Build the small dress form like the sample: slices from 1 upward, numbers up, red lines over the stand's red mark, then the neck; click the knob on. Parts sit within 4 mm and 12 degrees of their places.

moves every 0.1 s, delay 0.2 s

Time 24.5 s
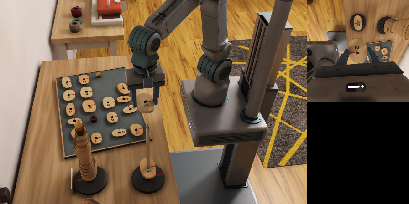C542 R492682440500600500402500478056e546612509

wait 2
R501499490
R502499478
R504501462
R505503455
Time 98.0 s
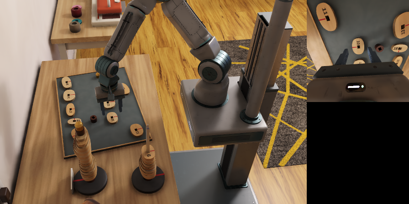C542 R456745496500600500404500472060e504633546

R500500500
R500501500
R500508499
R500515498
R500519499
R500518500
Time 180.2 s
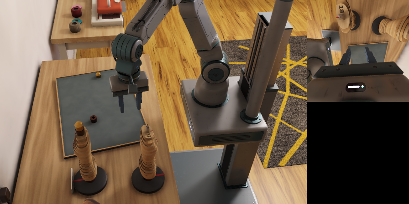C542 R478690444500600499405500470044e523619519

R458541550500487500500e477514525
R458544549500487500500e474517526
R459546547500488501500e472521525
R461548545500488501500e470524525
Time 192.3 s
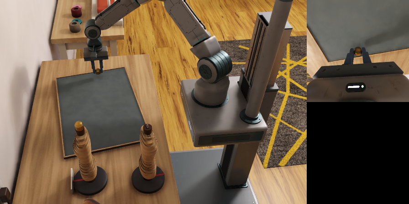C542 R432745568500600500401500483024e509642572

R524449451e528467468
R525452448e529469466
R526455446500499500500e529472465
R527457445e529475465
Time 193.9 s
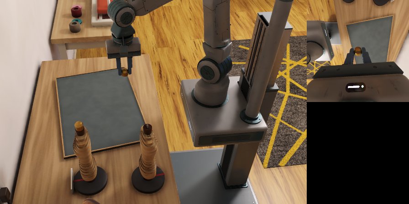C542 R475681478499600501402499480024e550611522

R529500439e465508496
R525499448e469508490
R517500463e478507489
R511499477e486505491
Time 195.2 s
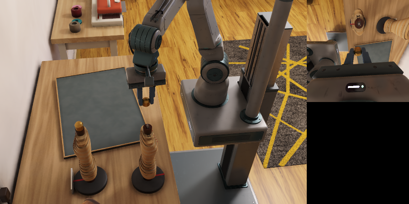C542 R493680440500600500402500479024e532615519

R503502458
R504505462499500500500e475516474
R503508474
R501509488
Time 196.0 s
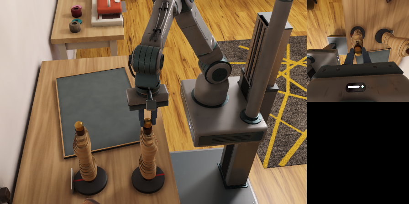C542 R495684421500600500402500479024e518623506

R500505501
R500509501
R500510500
R500509500
R500510500
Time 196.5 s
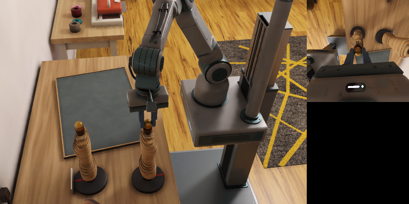C542 R495686421500600500402500479024e518623506

R500511500
R500512500
hold
hold
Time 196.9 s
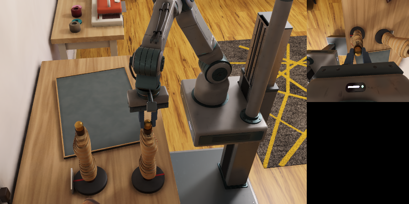C542 R495686421499600499402499479024e518623506

hold
R500506500
R500502500
R500499500
R500497500
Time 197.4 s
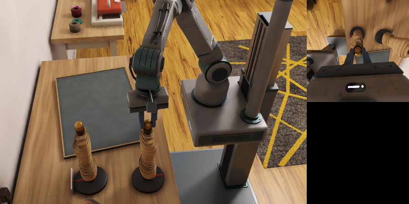C542 R495687421499600499402499479024e518623506

R500496500
hold
hold
R501498500500500500536
R501498500500500500540
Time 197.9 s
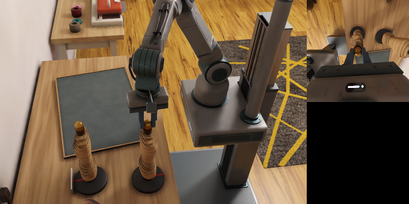C542 R494687421500600500402500479024e518623506

R500492501500500499540
R499485502500500499540
R498472508500500500540e505496506
R497463516500500500514e509493511
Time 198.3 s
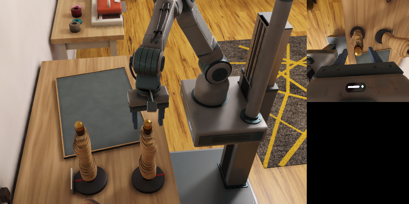C542 R495685421500600500402500479066e519623506

R495465524e512491515
R494472526
R495482521
R497489514
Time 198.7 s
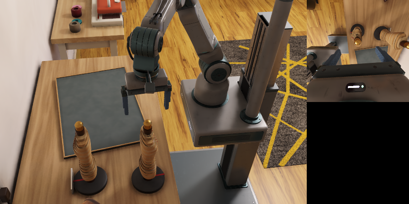C542 R493672426500600499402500479110e522620510

R499495508501500500500
hold
hold
hold
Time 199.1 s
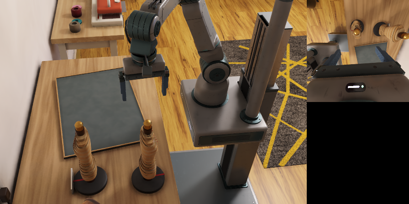C542 R492667433500600500402500479110e526618514

hold
hold
hold
hold
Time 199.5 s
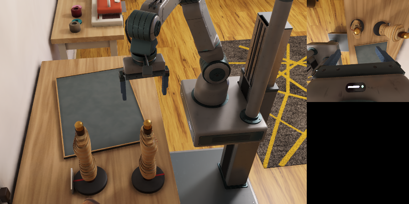C542 R492667433500600500402500479110e526618514

hold
hold
hold
hold
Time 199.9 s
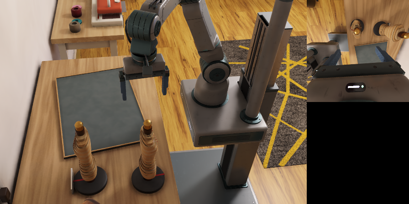C542 R492667433500600500402500479110e526618514

done
